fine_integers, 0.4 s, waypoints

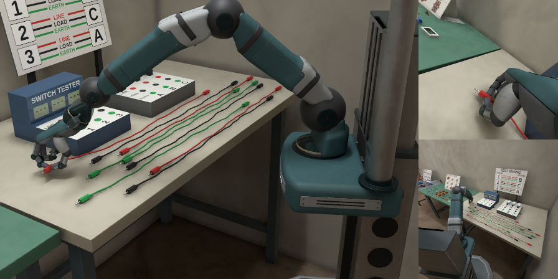R 734 127 18, 3 25 -97, 98 -18 -1, 0, tips 18 35 105, 19 57 107, 6 44 69. Base. Camera 203 1272 667, 10 -90 -43, -99 -11 -1
73370,12730,1796,-22733,-18875,-2800,44,1811,3498,10494,1862,5691,10657,646,4392,6859,0,0,0

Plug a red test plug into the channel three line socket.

73462,7122,7652,-22559,-22170,-2472,0,1813,4107,10309,2062,4891,10357,645,4396,6369,-1,0,3
